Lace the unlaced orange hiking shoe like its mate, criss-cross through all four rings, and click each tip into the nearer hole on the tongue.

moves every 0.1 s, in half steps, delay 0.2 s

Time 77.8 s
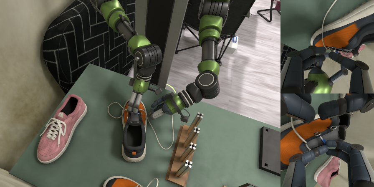C556 R499672341473564428485423438000t500494629i512505632m488503630e467613444 L518670343438576519445475420006t500512630i512489631m488489630e577613430

R504502503499500492500
R511504505500500486500
R513506504501502478500
R515508504501502476500
R512510502502502471500
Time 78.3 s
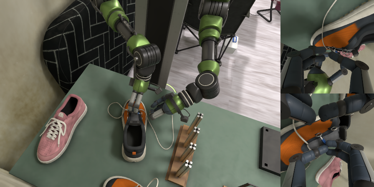C556 R500672341476565428481424438000t500494629i512505632m488503630e467613445 L518670343438576519445475420006t500512630i512489631m488489630e577613430

R512510502502500471500
R514506502503500475500
R514504502502500482500
R512502502
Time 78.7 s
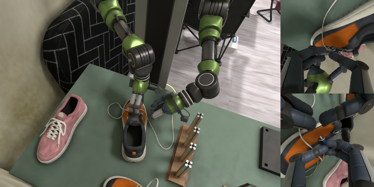C556 R502674341486569429468429437000t500494629i512505632m488503630e466613446 L518670343438576519445475420006t500512630i512489631m488489630e577613430

hold
hold
hold
hold
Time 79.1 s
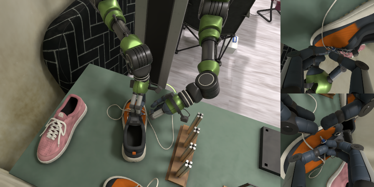C556 R504675341490570429464431437000t500494629i512506632m488503630e466613447 L518670343438576519445475420006t500512630i512489631m488489630e577613430

hold
hold
R502500502
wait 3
L494508499t500499500m500501500
L487516494500500502500
L485524492501502504500
L485524492
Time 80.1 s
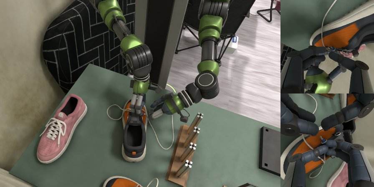C556 R505675341491570429464432437000t500494629i512506632m488503630e466613447 L517671343438576519445475420005t500512630i512489631m488489630e577613430

L483522492499502504500
L483518494
L484514498
L484510500
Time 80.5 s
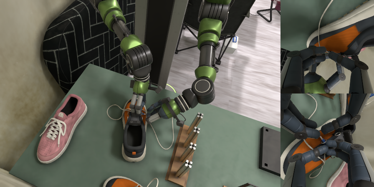C556 R505675341491570430464432437000t500494629i512506632m488503630e466613447 L514675341437575519445474421005t500511630i512489631m488490630e577613426

L484506502
L486504502
L490502503
hold
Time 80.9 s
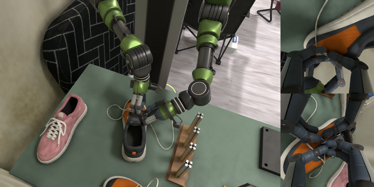C556 R505675341491570429464431437000t500494629i512506632m488503630e466613447 L512677341436575519445473421005t500511630i512489631m488490630e577613424

hold
Rt500503498m500498499
R502498502i500495497 Lt500502501
Rt500504498
Lt500496500i500506499m500505500
hold
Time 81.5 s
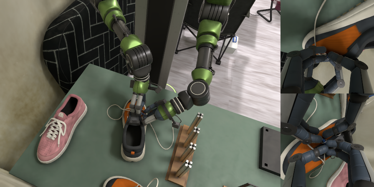C556 R504675341490570430464432437000t500494629i512506632m488503630e466613447 L511677341436574519445473421004t500510629i512489631m488490630e577613424

Lt500496501m500505500
Lt500499500i500501500m500501500
Lt500498499i500501499m500502499
Lt500498498i500502499m500503498
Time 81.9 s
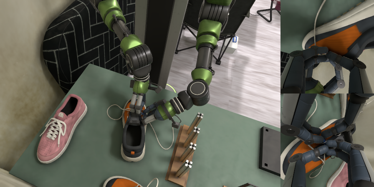C556 R504675341490570430464432437000t500494629i512506632m488503630e466613447 L511677341436574519445473421000t500507629i512494630m488493631e577613424

hold
Lt500497498i500502499m500504498
Lt500497499
hold
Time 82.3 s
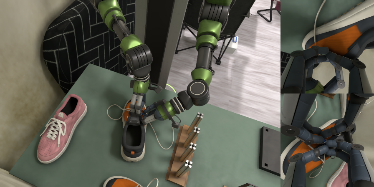C556 R504675341490570430464432437000t500494629i512506632m488503630e466613447 L511677341436575519445473421000t500506628i512495630m488493631e577613424

hold
Rt500500499i500498498m500501500
Rt500495500i500504498m500507500
Rt500491501i500508499m500511501
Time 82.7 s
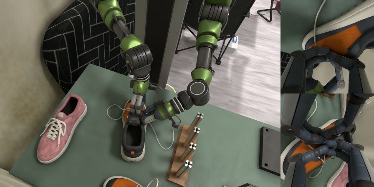C556 R504675341490570430464432437000t500494629i512506632m488503630e466613447 L511677341436575519445473421000t500505628i512495629m488493631e577613424

Rt500491501i500508499
Ri500507500
Ri500503500m500503500 Lt500499500i500501500m500502499
hold
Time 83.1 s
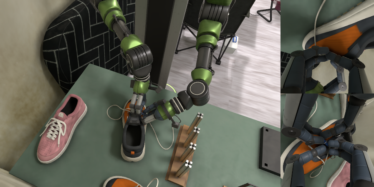C556 R505675341491570429464431437007t500487629i512512631m488511631e466613447 L511677341436575519445473421000t500505628i512495629m488494630e577613424

hold
hold
Rt500505500i500495500m500495500
hold
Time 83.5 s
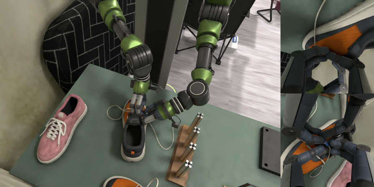C556 R505675341491570429464431437013t500485629i512515631m488514631e466613447 L511677341436575519445473421000t500505629i512495630m488494631e577613424

Rt500505500i500495500m500495500
Rt500505500i500495500m500495500
Rt500505500i500495500m500495500
Rt500505500i500495500m500495500
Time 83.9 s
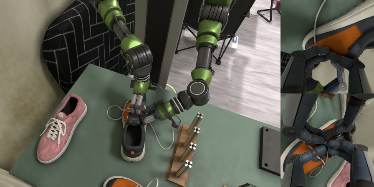C556 R505675341491570429464431437004t500489629i512511631m488510631e466613447 L511677341436575519445473421000t500505629i512495630m488494631e577613424

Rt500505500i500495500m500494500
Rt500499500i500500499m500494500
Rt500502499i500498499m500499499
Rt500504497i500495497m500498497
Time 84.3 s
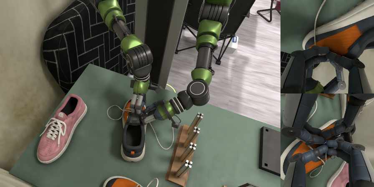C556 R505675341491570429464431437000t500494630i512507632m488505631e466613447 L511677341436575519445473421000t500505629i512495630m488494631e577613424

Rt500507496i500494497m500497497
Rt500506497
Lm500502499
Lt500499500i500501500m500501500
